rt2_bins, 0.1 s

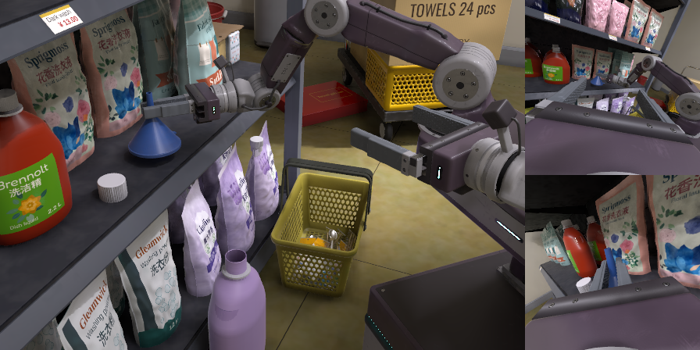R 615 -495 613, 100 -1 -1, -1 -100 -4, 17. L 369 42 782, 26 -96 -7, -97 -26 1, 110. Camera 799 667 1154, -31 -80 -52, -93 36 0

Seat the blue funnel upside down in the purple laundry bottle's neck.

0 123 134 134 142 129 128 253 128 128 128 128 128 128 0
